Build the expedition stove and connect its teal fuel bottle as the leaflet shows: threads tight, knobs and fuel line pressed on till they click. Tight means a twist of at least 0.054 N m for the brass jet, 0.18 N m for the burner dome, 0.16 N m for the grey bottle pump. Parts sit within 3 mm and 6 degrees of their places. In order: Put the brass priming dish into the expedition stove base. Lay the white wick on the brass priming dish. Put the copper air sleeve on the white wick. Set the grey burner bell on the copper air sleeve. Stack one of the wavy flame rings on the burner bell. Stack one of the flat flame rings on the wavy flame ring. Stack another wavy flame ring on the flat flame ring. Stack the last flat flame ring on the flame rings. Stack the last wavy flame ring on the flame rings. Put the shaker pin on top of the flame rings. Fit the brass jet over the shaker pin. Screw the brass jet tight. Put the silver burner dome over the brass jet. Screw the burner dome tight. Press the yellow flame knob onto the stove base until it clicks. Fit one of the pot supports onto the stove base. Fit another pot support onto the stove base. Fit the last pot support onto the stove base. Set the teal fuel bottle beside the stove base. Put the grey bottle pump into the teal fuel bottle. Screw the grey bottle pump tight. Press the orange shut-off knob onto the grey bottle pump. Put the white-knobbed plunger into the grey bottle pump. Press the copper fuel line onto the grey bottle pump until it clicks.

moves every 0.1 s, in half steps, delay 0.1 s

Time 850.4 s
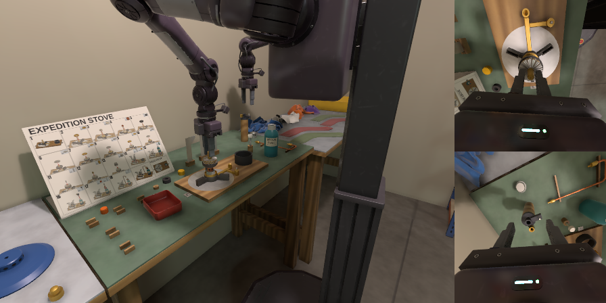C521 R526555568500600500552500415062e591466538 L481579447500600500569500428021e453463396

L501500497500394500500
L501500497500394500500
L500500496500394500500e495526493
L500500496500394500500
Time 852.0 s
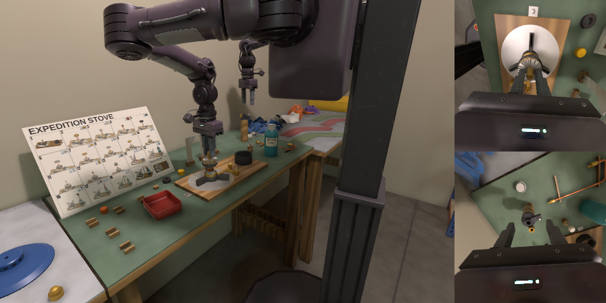C521 R527555568500600500552500415062e591466538 L481579447500600500420500560021e449483387

L501500497500402500500e501502504
L500500496500440500500
L500498496500478500500
hold
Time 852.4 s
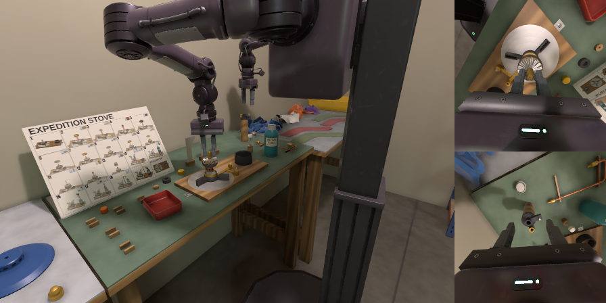C521 R527555568500600500552500415062e591466538 L481579447500600500400500506021e449483387

L501500497500502500479
hold
hold
hold
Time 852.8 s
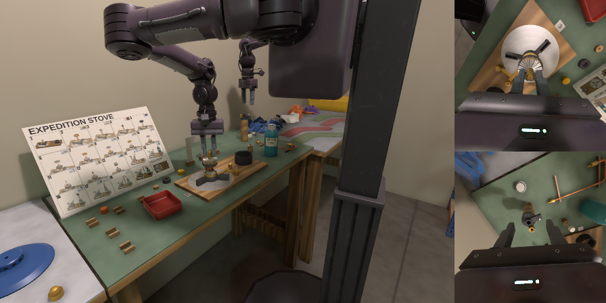C521 R527555568500600500552500415062e591466538 L481579447500600499400500507014e449483387

hold
hold
L501498497503506501500
L501498497503546501500e500484504
L501498497500586500500
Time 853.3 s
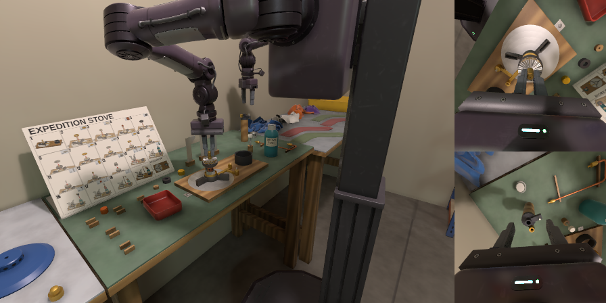C521 R527555568500600500552500415062e591466538 L481579447500600500400500509012e449483387

L501498497500604500500
L499498498500606500500e503474514
L499498498500606500500
L499498498501606502500e506472517
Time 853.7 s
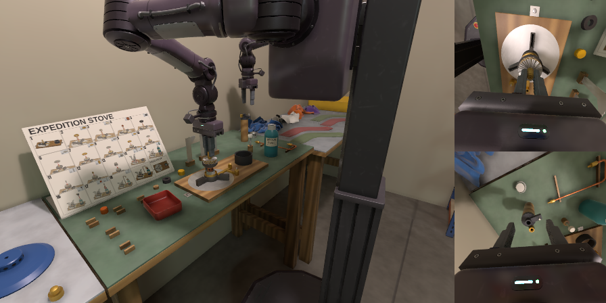C521 R527555568500600500552500415062e591466537 L481579447500600500432500573012e449477389

L499498498501606502500
L499498498500606500500
L499498498500608500500e509470518
L499498498500608500500
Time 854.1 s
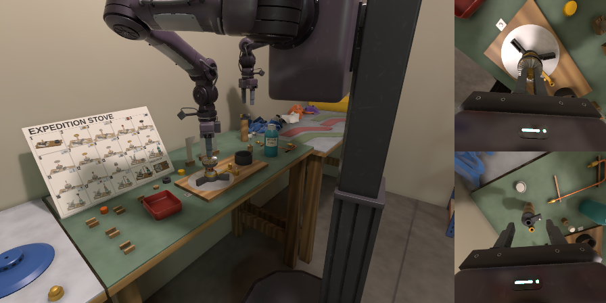C521 R527555568500600500552500415062e591467537 L481579447500600500508500600012e450472391

L499498498500606500500
L500498500501606502500e512468521
L500498500502608499500
L500498500500606500500
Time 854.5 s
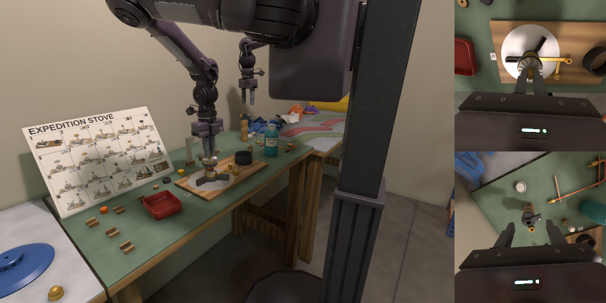C521 R527555568500600500552500415062e591466537 L481579447500600500579500562012e453465395

L500498500501606502500
L500498500502606499500
L500498500502606499500e508490510
L500498500500608500500e498506501
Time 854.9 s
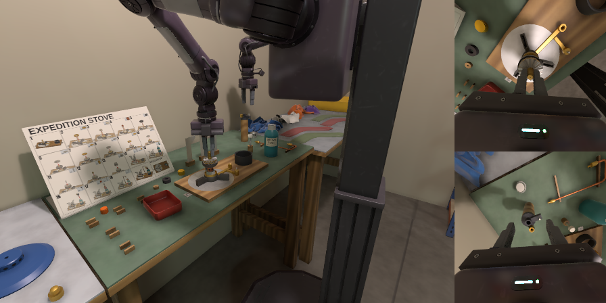C521 R527555568500600500552500415062e591466537 L481579447500600500599500484012e455459399

L500498500502606499500
L502498499502606499500e501500502
L502498499500608500500e501500504
L502498499500608500500e497504499
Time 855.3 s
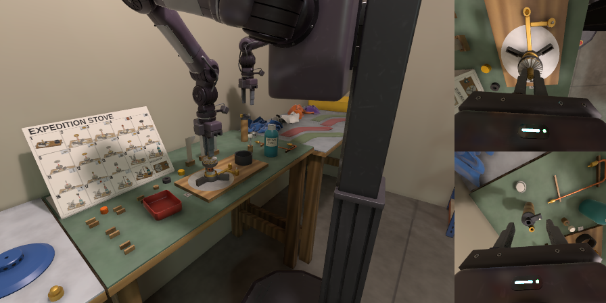C521 R527555568500600500552500415062e591466537 L481579447500600500555500417012e455458399

L502498499500606500500
L502498499500598500510
L502498499500562500509
hold
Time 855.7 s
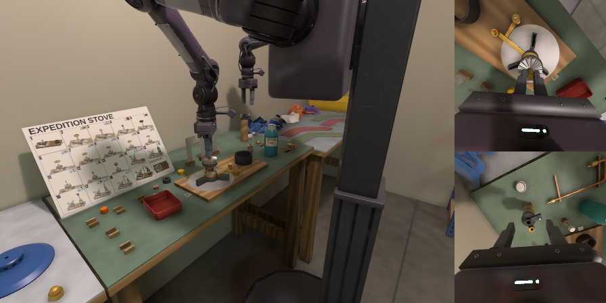C521 R526555568500600500552500415062e591466537 L481579447500600500479500402012e457456400

L501498497500502500500
L500500496500492500500
L500500496500454500500
L500498496500414500500
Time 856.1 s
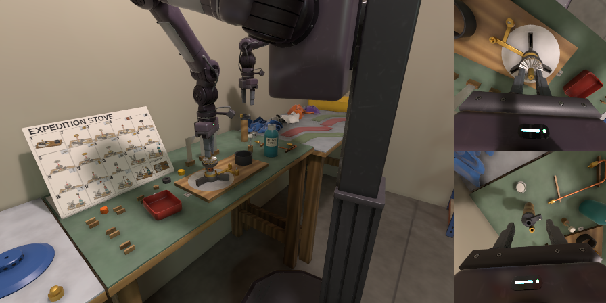C521 R527555568500600500552500414062e591466538 L481579447500600500472500404021e457456401

L500498496500396500500
L499500498501392502500
L499500498501394502500
L501500497502394499500e491526488
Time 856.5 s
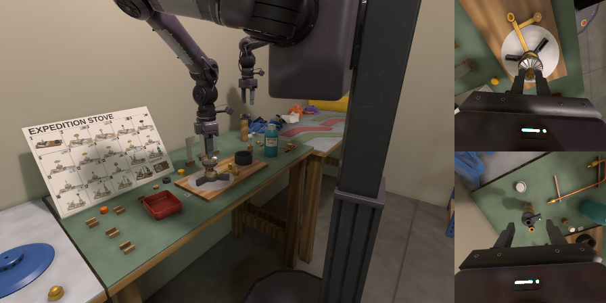C521 R527555568500600500552500415062e591466538 L481579447500600500544500410021e453462397

L501500497502394499500
L503498497500394500500
L501498497500394500500
L501500497500392500500
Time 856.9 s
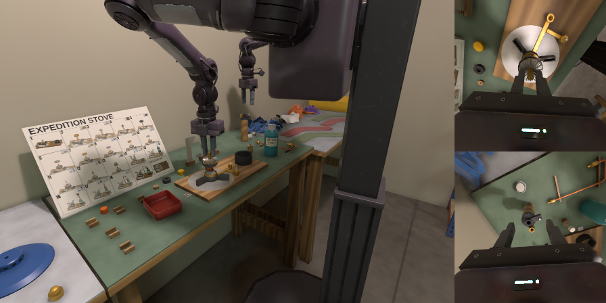C521 R527555568500600500552500415062e591466537 L481579447500600500596500471021e451468393

L500500496500392500500
L501498497500394500500
Re492500501 L501498497500394500500e498524494
L501500497501394502500
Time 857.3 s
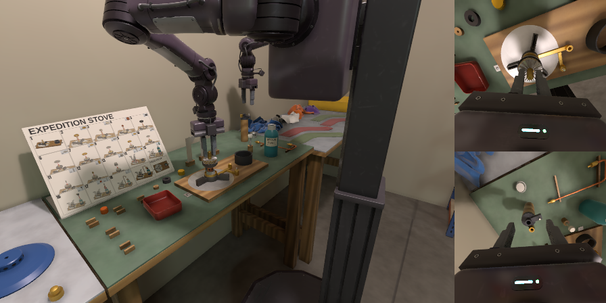C521 R527555568500600500552500415062e591466537 L481579447500600500586500551021e449476389

L501500497500394500500
L499500498500394500500
L499498498500394500500e501524497
L501498497500392500500e499510498
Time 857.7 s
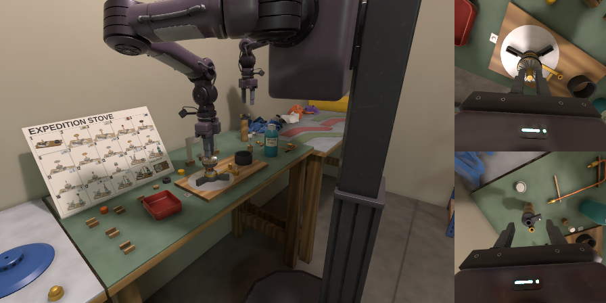C521 R527555568500600500552500415062e591466537 L481579447500600500521500598021e449481387

L501498497500392500500e502500506
L503498497500394500500e501502502
L501500497500394500500e503498507
L500502496500394500500e502502506
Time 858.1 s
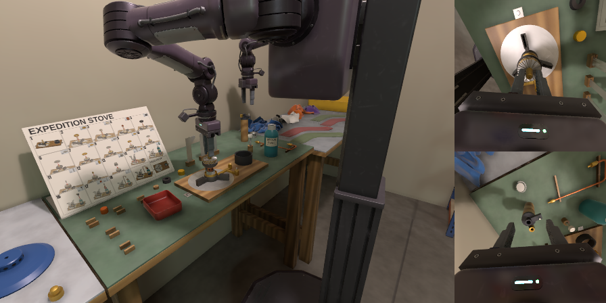C521 R526555568500600500552500415062e591466538 L481579448500600500442500582021e449483387

L501498497500394500500e501506502
L503498497500400500500e500496504
Re494498500 L501498497500440500500
L499498498500480500500
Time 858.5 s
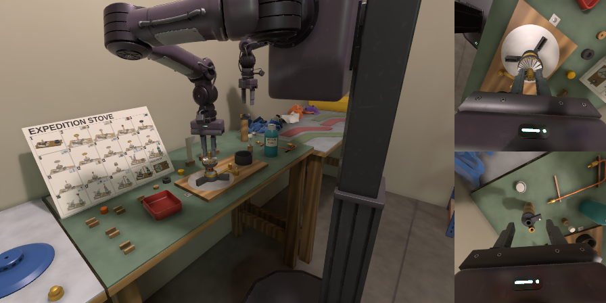C521 R527555568500600500552500415062e591467537 L481579447500600500401500515021e449482387

hold
L500500496500500500479
hold
hold
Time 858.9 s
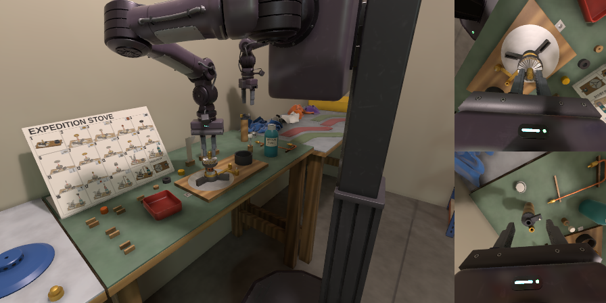C521 R527555568500600500552500415062e591466537 L481579447500600500400500506021e449482388

hold
hold
hold
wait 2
L501500497500546500500
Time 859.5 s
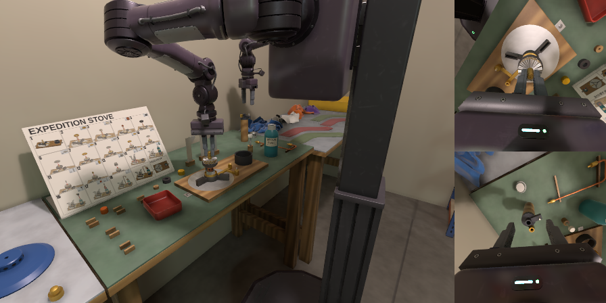C521 R527555568500600500552500415062e591466537 L481579447500600500400500506012e449482388

L501500497500592500500
L501500497502606499500
L499500498502606499500e502474510
L499500498500608500500
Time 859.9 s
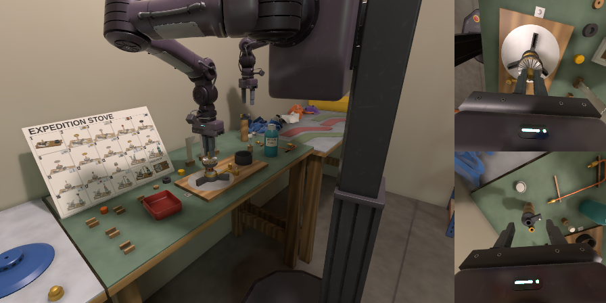C521 R527555568500600500552500415062e591466537 L481579447500600500425500566012e449479388

L499500498501606502500
L499500498500606500500e506470515
L499500498500606500500
L499500498501608502500
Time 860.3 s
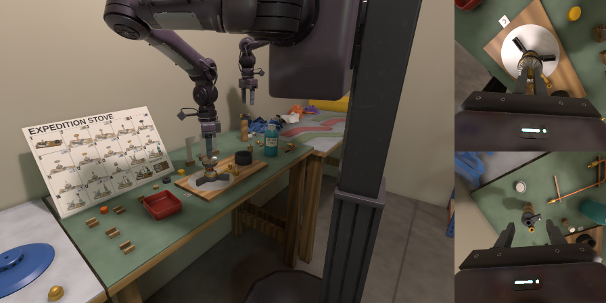C521 R527555568500600500552500415062e591466538 L481579447500600500498500600012e450472391

L499500498500606500500e508470516
L499500498502606499500
L500500500503608501500
L500500500500606500500e515470522
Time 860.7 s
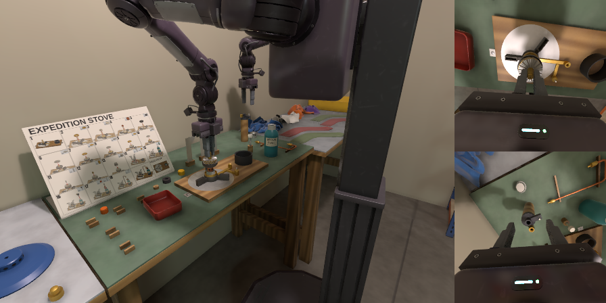C521 R527555568500600500552500415062e591466537 L481579447500600500572500570012e452466394

L500500500500606500500
L500500500503608501500
L500500500502606499500e508488510
L500500500500606500500e505494509
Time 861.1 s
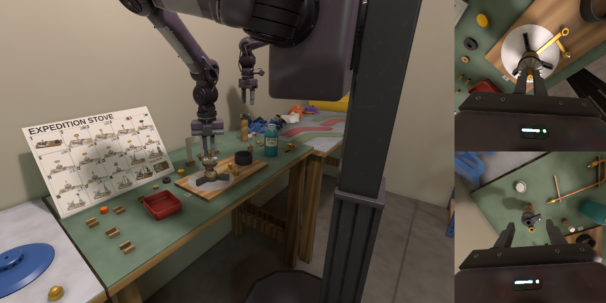C521 R527555568500600500552500415062e591466537 L481579447500600500600500494012e455459398

L500500500500608500500e502500506
L500500500500608500500e498506501
L502500499502608499500e497506499
L499500498502608499500e497506497
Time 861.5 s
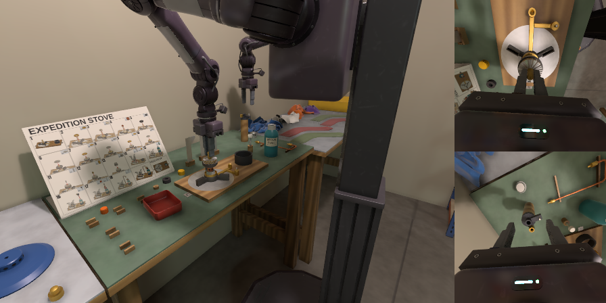C521 R527555568500600500552500415062e591466537 L481579447500600500564500423013e455459399

L499500498500608500500
L499500498501606502500
L500498500501600502500
L502498499500562500500
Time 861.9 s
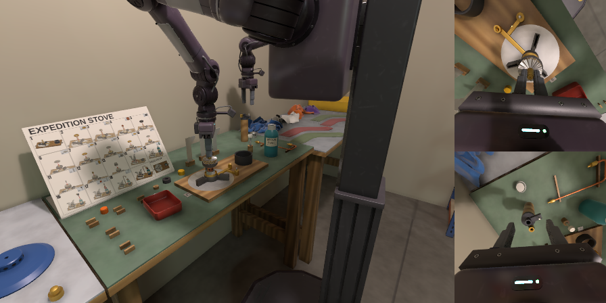C521 R527555568500600500552500415062e591466537 L481579447500600500488500401013e457456400

L502498499500522500500
hold
hold
L501498497502500499510
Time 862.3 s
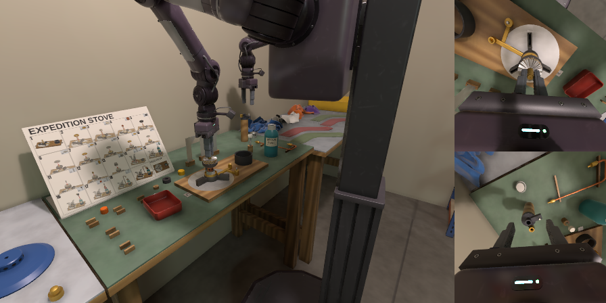C521 R527555568500600500552500415062e591466537 L481579447500600500470500405012e458454402

hold
L501498497500500500500
hold
R501500497 L501496497
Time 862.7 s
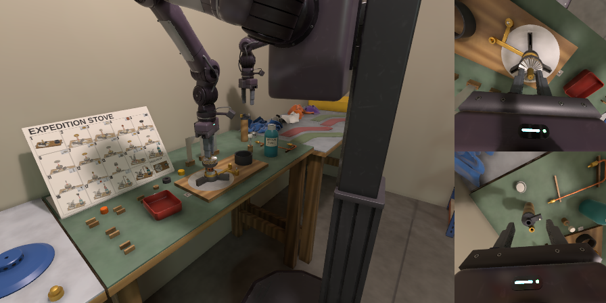C521 R527555568500600500552500415062e591466537 L481579447500600500469500405022e458454402

R505514502500486500500 L501474497
R510528509500472500490 L496454491500498500500
R513534512501468502500 L472454466500484500500
R511536513501466502500 L449464438500472500500
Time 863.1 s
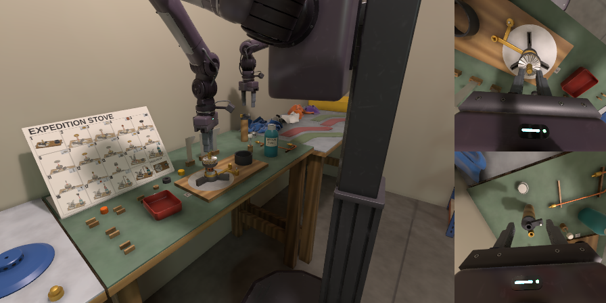C521 R528559570500600500563500422062e590467538 L480573446500600500471500404022e458450399

R511536513500466500500 L436474422500466500500e474490403
R511534511502466499500e486516503 L433478419500464500500e471512389
R511534513502466499500e488520502 L433480420500464500500e473532378
R512536515501468502500e486520503 L434480422500464500500e483546376
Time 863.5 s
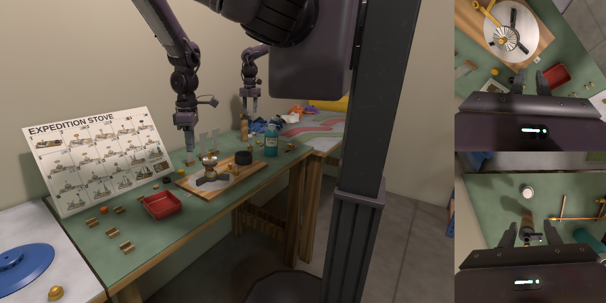C521 R530568574500600500582500442052e589470538 L465567430500600500498500400022e453448377

R512542515501468502500e486522503 L437482423500464500500e495550386
R512546515500466500500e484526502 L436486422500464500500e506548397
R512548515500466500500e480528503 L433488420498464501500e515538409
R511548513503466501500 L433492420498464501500
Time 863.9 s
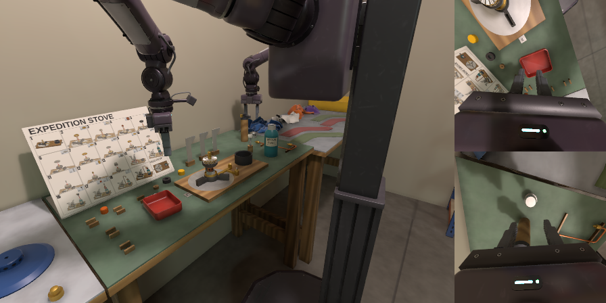C521 R533578578500600499594500465052e587475539 L451563413500600501526500403022e452458349

R509548514503466501500 L432496421500464500500
R511548513500468500500e475532501 L433498420500464500500
R511548513500468500500e474532499 L433502420500464500500
R511546513501470502500 L435504424498466501500
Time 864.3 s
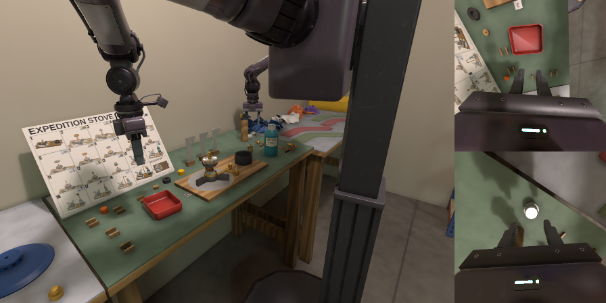C521 R535590581500600499600500490052e584480539 L435562395500600501552500414022e458464332

R507536508501482502500 L435506424498466501500
R504528500502494499500 L437506423501464502500
R501514497 L447506433501470502500
L459506449498478501500
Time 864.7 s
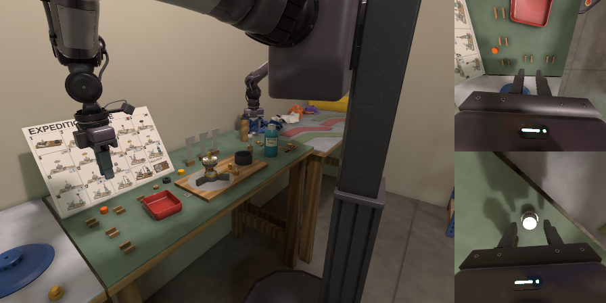C521 R536598583500600500600500502052e580485539 L421564379500600501573500431022e462468324

L479502474498488501500
L495500493
hold
hold
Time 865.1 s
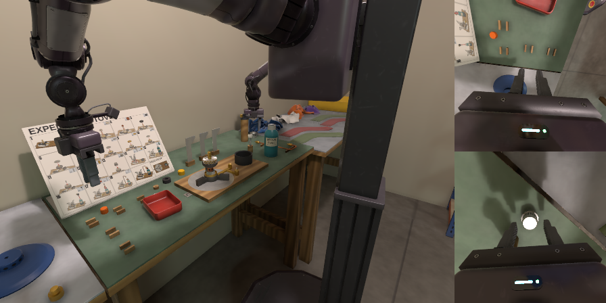C521 R536598583500600500600500502052e580485538 L416565374500600500578500437022e463469323

hold
hold
hold
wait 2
R499510498
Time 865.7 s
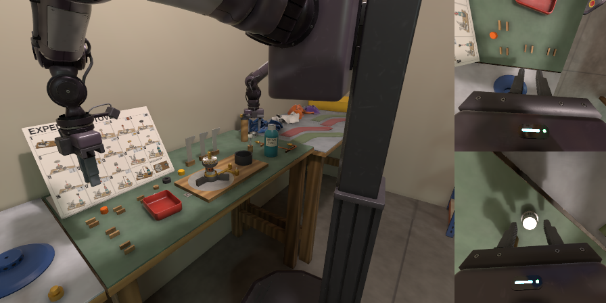C521 R536598583500600500600500502052e580485538 L416565374500600500578500437022e463469323

R499522498
R501526497
R501524497
R501514497
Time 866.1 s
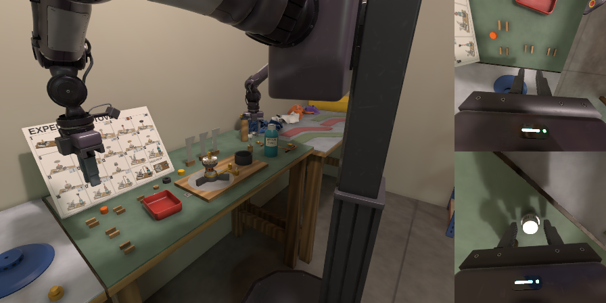C521 R536602583500600500600500502052e578487538 L416565374500600500578500437022e463469323

hold
L504498499
R503498497500500500460
R501498497500500500460
R501500497500500500460
